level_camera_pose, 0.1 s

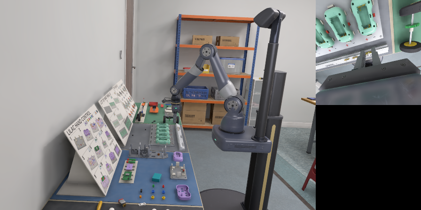R 142 530 1697, 1 100 -1, 1 1 100, 20. Base. Camera 582, 1 24 97, 100 -4 0
R535633674501600499501501600020 B500500500

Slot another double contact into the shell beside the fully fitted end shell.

R526632669503600499501501600018
